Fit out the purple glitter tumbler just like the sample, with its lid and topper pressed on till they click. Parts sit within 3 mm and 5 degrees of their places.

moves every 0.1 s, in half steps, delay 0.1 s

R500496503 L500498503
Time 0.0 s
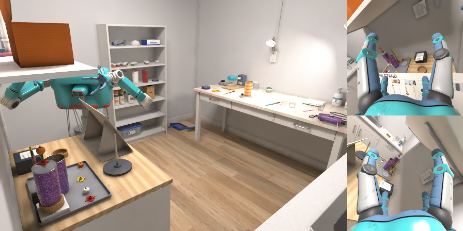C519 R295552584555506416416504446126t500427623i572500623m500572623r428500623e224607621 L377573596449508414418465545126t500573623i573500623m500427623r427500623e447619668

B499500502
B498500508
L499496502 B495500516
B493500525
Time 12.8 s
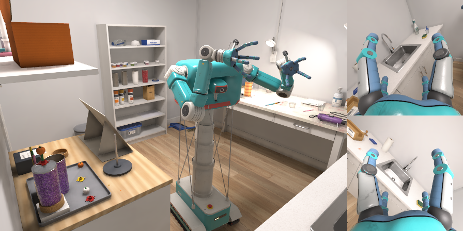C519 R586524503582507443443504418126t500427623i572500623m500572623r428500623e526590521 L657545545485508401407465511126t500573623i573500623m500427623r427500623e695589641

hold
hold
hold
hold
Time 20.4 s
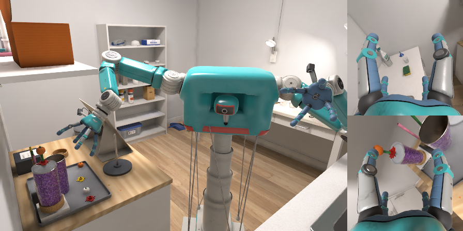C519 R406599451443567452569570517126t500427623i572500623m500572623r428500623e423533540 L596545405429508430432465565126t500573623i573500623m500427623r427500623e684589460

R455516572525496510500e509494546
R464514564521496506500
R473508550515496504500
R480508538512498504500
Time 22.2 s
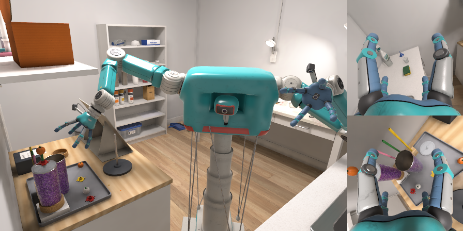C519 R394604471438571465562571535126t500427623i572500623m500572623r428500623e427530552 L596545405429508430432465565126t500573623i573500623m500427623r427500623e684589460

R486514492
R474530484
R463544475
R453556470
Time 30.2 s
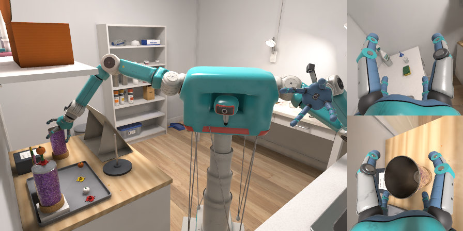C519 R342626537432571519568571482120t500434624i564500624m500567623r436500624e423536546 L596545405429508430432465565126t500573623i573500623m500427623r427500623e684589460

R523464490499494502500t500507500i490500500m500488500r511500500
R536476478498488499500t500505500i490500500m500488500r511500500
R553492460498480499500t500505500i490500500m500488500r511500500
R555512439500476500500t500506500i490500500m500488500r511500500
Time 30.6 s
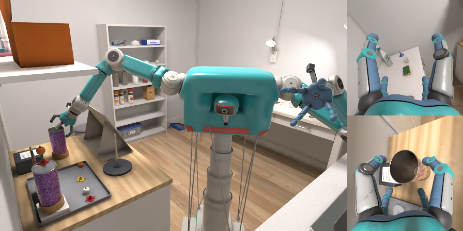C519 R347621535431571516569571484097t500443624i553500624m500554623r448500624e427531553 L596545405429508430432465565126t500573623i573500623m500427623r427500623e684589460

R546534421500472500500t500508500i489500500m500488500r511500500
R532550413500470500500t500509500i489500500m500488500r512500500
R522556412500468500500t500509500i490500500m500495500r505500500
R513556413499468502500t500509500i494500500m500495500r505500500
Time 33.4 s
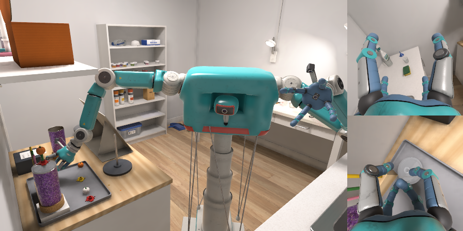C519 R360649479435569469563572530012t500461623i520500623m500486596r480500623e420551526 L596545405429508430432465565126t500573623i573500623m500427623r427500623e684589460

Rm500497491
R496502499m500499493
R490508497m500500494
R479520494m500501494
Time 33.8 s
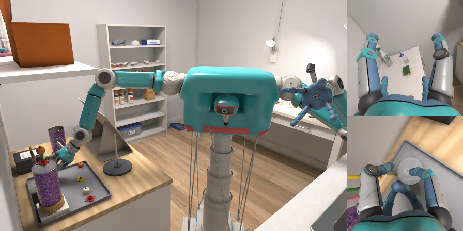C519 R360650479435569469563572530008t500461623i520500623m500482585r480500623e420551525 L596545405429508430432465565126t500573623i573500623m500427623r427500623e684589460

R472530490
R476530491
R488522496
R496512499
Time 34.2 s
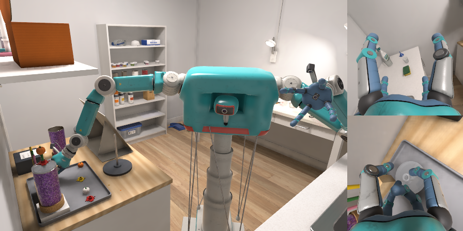C519 R355656477435569469563572530009t500461623i520500623m500483579r480500623e420558521 L596545405429508430432465565126t500573623i573500623m500427623r427500623e684589460

R499506502
hold
R500500500
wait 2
Ri495500500r505500500
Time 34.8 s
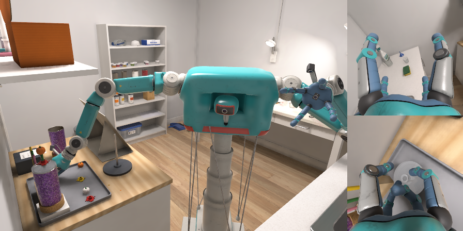C519 R355658477435569469563572530009t500461623i520500623m500483579r480500623e421561520 L596545405429508430432465565126t500573623i573500623m500427623r427500623e684589460

Ri492500501r508500501
hold
Ri497500501r504500501
Ri501501501r499501501
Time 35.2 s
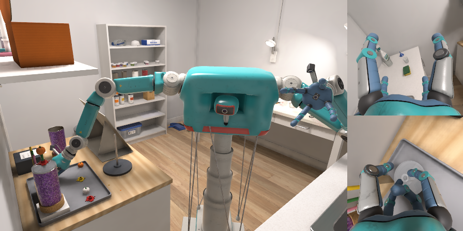C519 R355658477435569469562572530009t500461623i515500625m500483579r485500625e421561520 L596545405429508430432465565126t500573623i573500623m500427623r427500623e684589460

Ri503501501r495501502
Ri505502502r494501502
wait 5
Ri503500500r497500500
Ri505500500r495500500
Ri506500500r494500500
Ri507500501r493500501
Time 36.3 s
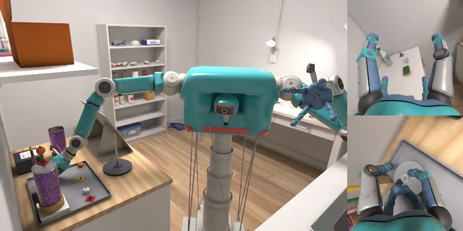C519 R354658477435569469562572530009t500461623i517500624m500483579r484500624e421561520 L596545405429508430432465565126t500573623i573500623m500427623r427500623e684589460

Ri507500503r493500503
Ri505500503r496500503
hold
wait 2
R505494504i497500499r502500499
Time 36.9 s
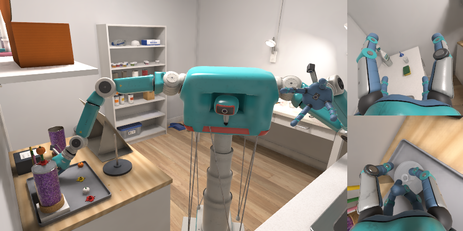C519 R355657477435569469562572530009t500461623i520500626m500483579r481500626e421561520 L596545405429508430432465565126t500573623i573500623m500427623r427500623e684589460

R514484508i495500499r504500499
R521468512i495500498r503500498
R527460514i500500498r500500498
R520468511i503500499r497500499
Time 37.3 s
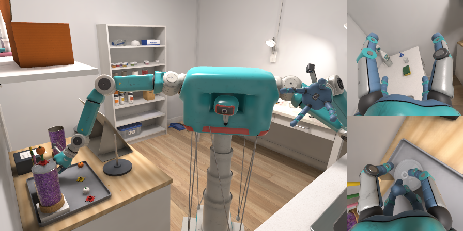C519 R357655478435569469563572530009t500461623i516500625m500483579r484500625e420556523 L596545405429508430432465565126t500573623i573500623m500427623r427500623e684589460

R509486505i504500499
Rr497500500
hold
Rr499500499
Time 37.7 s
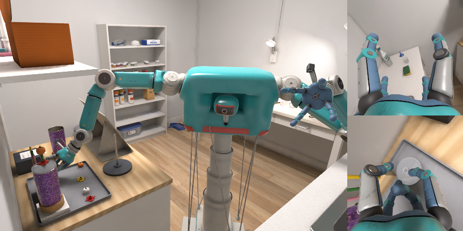C519 R360651480435569469563572530009t500461623i519500623m500483579r481500624e420552525 L596545405429508430432465565126t500573623i573500623m500427623r427500623e684589460

R503494503
R505490504
R505490504
hold
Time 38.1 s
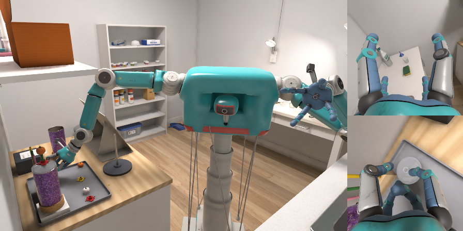C519 R361650480435569469563572530009t500461623i520500623m500483579r480500623e420551526 L596545405429508430432465565126t500573623i573500623m500427623r427500623e684589460

hold
hold
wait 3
R494502498
R487510494
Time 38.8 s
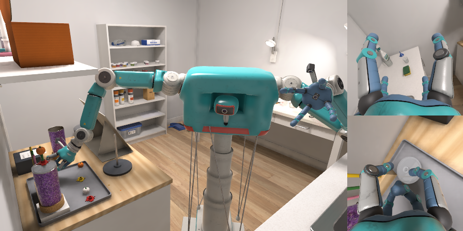C519 R361650480435569469563572530009t500461623i520500623m500483579r480500623e420551526 L596545405429508430432465565126t500573623i573500623m500427623r427500623e684589460

R476522488
R470530486
R478528490
R489520494
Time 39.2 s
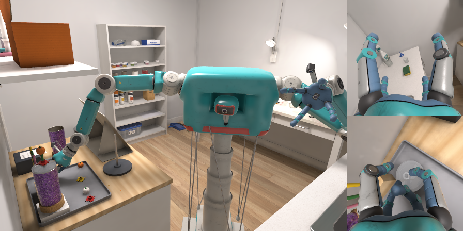C519 R355655477435569469563572530009t500461623i520500623m500483579r480500623e420557522 L596545405429508430432465565126t500573623i573500623m500427623r427500623e684589460

R496512499
R497508500
hold
Ri501500500
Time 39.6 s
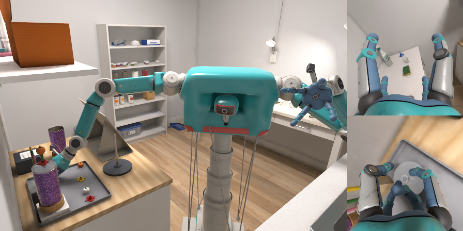C519 R354658477435569469562572530009t500461623i519500623m500483579r480500623e421561520 L596545405429508430432465565126t500573623i573500623m500427623r427500623e684589460

hold
R502500501i502500500r500500501
Rr499500501
R502498501
Rr498500501
Ri499500500
Rr497500501
R500498500
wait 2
Rr497500500
hold
Rr498500500
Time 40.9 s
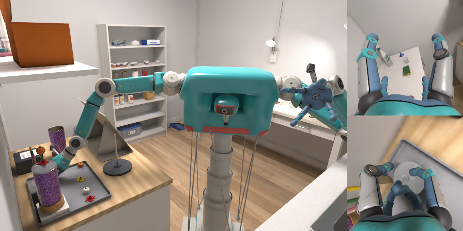C519 R354658477435569469563572530009t500461623i520500623m500483579r479500623e421561520 L596545405429508430432465565126t500573623i573500623m500427623r427500623e684589460

Rr499500500
Rr501500500
Rr503500500
Ri492500501r502500500
Rr508500501
Ri492500500r508500501
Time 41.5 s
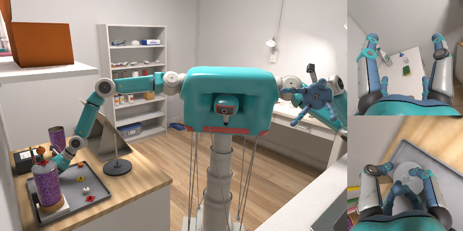C519 R354658477435569469563572530009t500461623i519500624m500483579r480500623e421561520 L596545405429508430432465565126t500573623i573500623m500427623r427500623e684589460

Ri492500500r508500500
R499500502i491500499r508500500
Ri489500498r508500500
Ri486500494r509500499
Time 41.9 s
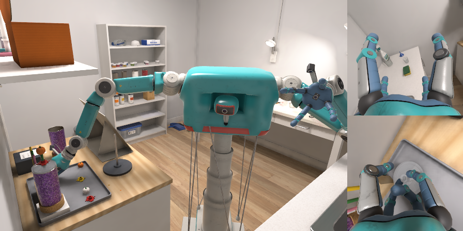C519 R354657477435569469562572530009t500461623i512500626m500483579r485500626e421561520 L596545405429508430432465565126t500573623i573500623m500427623r427500623e684589460

Ri485500492r511500497
Ri488500493
Ri490500494
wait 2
R499494504500502500500
R498484509500504500500
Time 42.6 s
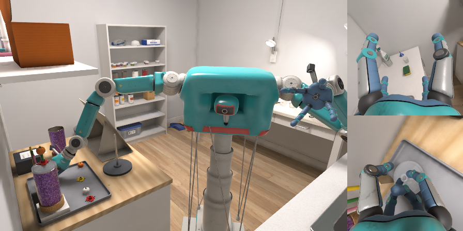C519 R354657477435569468562572530009t500461623i512500626m500483579r486500627e420561520 L596545405429508430432465565126t500573623i573500623m500427623r427500623e684589460

R494470523500510500500i496500497
R490456544502518501500i494500496
R488442560502524501500i492500495r511500497
R486432568500528500500i487500493
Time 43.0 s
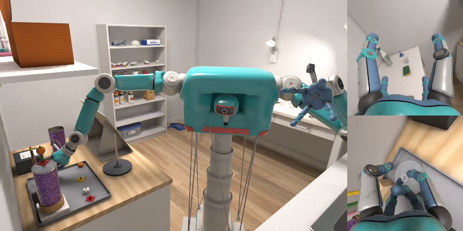C519 R353652482433569474565572525009t500461623i513500625m500483579r487500627e420555523 L596545405429508430432465565126t500573623i573500623m500427623r427500623e684589460

R483424569500530500500
R482420567500530500500r511500496
R481422565500530500500i490500495r513500496
R481422565500530500500
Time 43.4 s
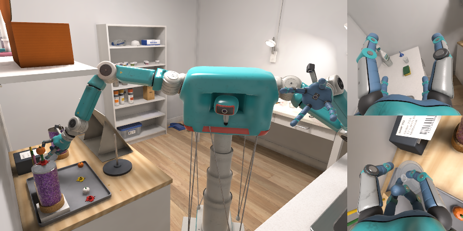C519 R350636497428569489568572510009t500461623i511500624m500483579r485500629e421542533 L596545405429508430432465565126t500573623i573500623m500427623r427500623e684589460

R480422566500530500500
R479422568500528500500
R477428574500528500500
R477438576500528500500
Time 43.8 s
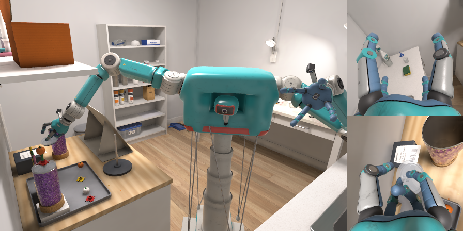C519 R345620512428569505569572495009t500461623i512500624m500483579r486500629e424535546 L596545405429508430432465565126t500573623i573500623m500427623r427500623e684589460

R479452571500524500500
R483466566500518500500
R490482548500512500500
R493492531
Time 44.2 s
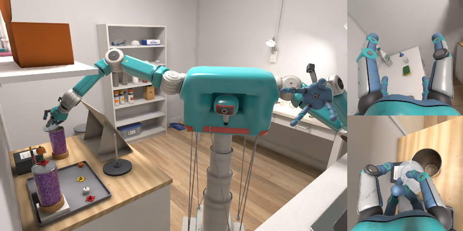C519 R341609528430570517567572482009t500461623i512500624m500483579r486500629e427532554 L596545405429508430432465565126t500573623i573500623m500427623r427500623e684589460

R497496516502502501500
hold
hold
hold
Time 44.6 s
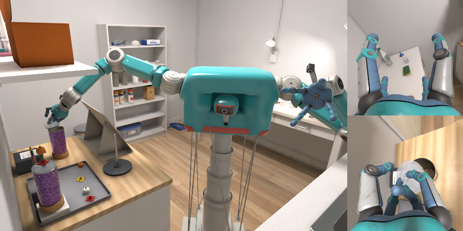C519 R340608532431569520566572481009t500461623i512500624m500483579r486500629e427531555 L596545405429508430432465565126t500573623i573500623m500427623r427500623e684589460

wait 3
R502510517489500491500
R502522532479500485500
R501522534479502488500
R501520524485502490500
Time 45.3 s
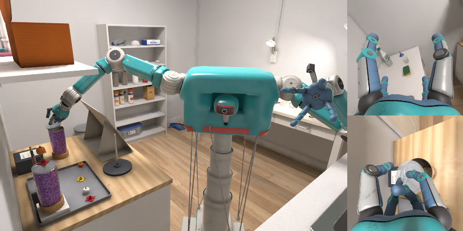C519 R340611535435574514570567476009t500461623i512500624m500483579r486500629e428531556 L596545405429508430432465565126t500573623i573500623m500427623r427500623e684589460

R498516512492500494500
R499512504
R499506502
R496502502
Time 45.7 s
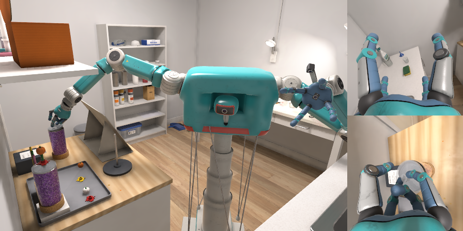C519 R340615538438578509573561471009t500461623i512500624m500483579r486500629e428531556 L596545405429508430432465565126t500573623i573500623m500427623r427500623e684589460

R493502502
R492500504
R497502503501500506500
R502504501502500510500
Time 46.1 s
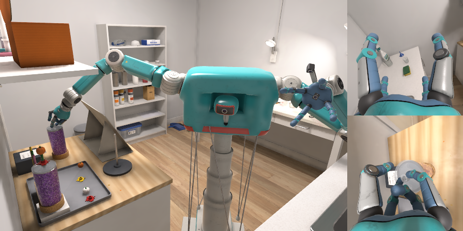C519 R339616538438578509573561471009t500461623i512500624m500483579r486500629e427532555 L596545405429508430432465565126t500573623i573500623m500427623r427500623e684589460

R506506499502500510500
R507506498502500510500
R506508499504500508500
R504510498503500505500
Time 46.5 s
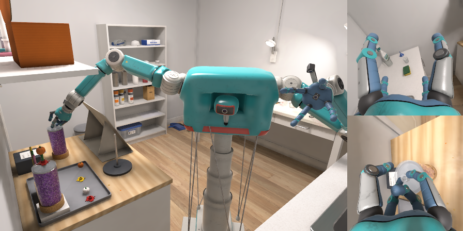C519 R340617538432573510568567472009t500461623i512500624m500483579r486500629e427532555 L596545405429508430432465565126t500573623i573500623m500427623r427500623e684589460

R503514500
R500520500
R498526499
R498532499r508500497
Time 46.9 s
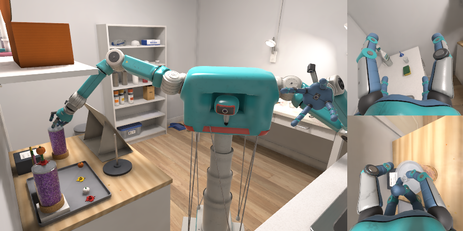C519 R340617538430570511566570472009t500461623i512500624m500483579r487500629e427532554 L596545405429507430432465565126t500573623i573500623m500427623r427500623e684589460

R498534499
R498536499e488508470
R498530499
R500520497
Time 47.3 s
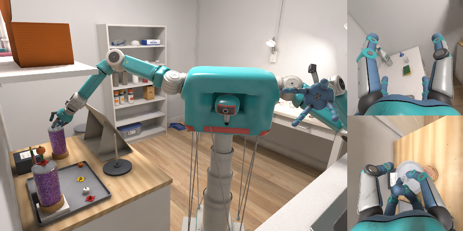C519 R340618538428569511564571472009t500461623i511500624m500483579r486500629e426532553 L597545405429507430433465565126t500573623i573500623m500427623r427500623e684589460

R498510499
R498500499
R498498499
hold
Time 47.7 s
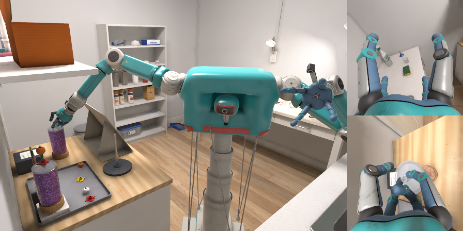C519 R340617538430571511566570472009t500461623i512500624m500483579r486500629e427531554 L596545405429508430432465565126t500573623i573500623m500427623r427500623e684589460

hold
hold
R500498500r508500497
R500496500r507500498
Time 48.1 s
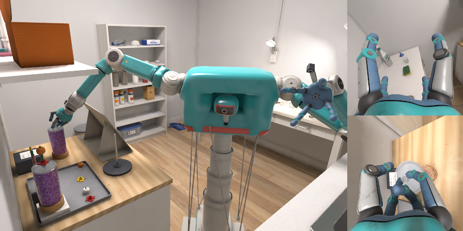C519 R340617538431571511567569473009t500461623i511500624m500483579r486500629e427531553 L596545405429508430432465565126t500573623i573500623m500427623r427500623e684589460

hold
hold
Ri506500500r494500500
Ri508500500r492500501
Ri508500499r492500500
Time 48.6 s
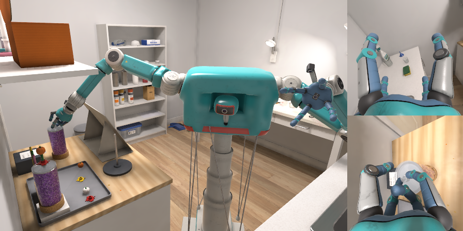C519 R340617538431571511567569473009t500461623i512500624m500483579r484500630e427531553 L596545405429508430432465565126t500573623i573500623m500427623r427500623e684589460

Ri508500499r492500500
Ri503500500r492500500
Ri500500501r494500499
Rr498500499
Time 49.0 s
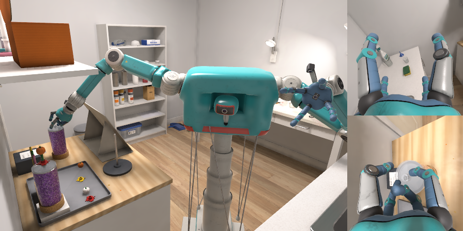C519 R340617538431571511567569473009t500461623i520500623m500483579r475500630e427531553 L596545405429508430432465565126t500573623i573500623m500427623r427500623e684589460

Ri498500500r501500498
Rr504500498
Rr504500497
Rr505500497
Rr505500497
R500496500r504500497
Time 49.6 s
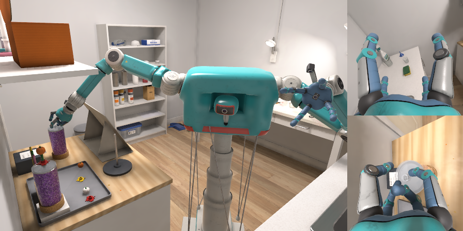C519 R340617538431571511567569473009t500460623i519500623m500483579r479500625e427531553 L596545405429508430432465565126t500573623i573500623m500427623r427500623e684589460

R503490500500498503500
R507484495502494504500r501500499
R512486482507488508500
R514490467511482512500
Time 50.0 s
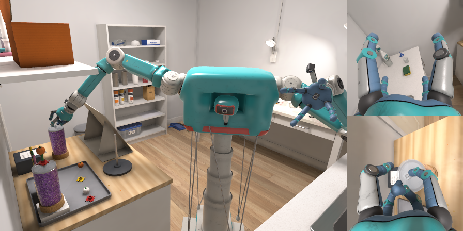C519 R341615537429569510566571476009t500461623i519500623m500483579r482500623e428530555 L596545405429508430432465565126t500573623i573500623m500427623r427500623e684589460

R515492456513476516500
R517494450516472518500
R518494445516472518500
R520494444516472518500
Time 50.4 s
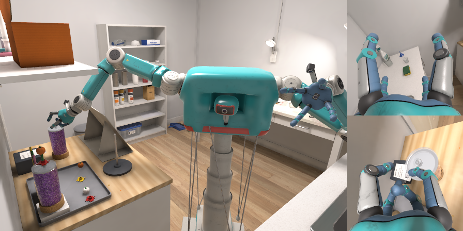C519 R345614527420559503559581496009t500461623i519500623m500483579r482500623e428529555 L596545405429508430432465565126t500573623i573500623m500427623r427500623e684589460

R520494444516472518500
R520492444515472520500
R517492444515472520500
R518492443516470518500
